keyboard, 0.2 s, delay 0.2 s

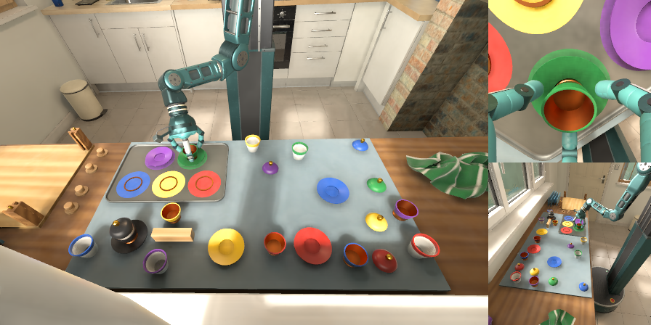R -221 568 564, 0 100 0, -27 0 96, 64, tips 0 -41 152, 35 20 152, -35 20 152. Base. Camera 628, -3 75 66, 100 4 0

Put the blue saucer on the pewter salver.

> d17 r25 s6 q2 thumb 0 -1 0 index 2 1 0 middle -2 1 0
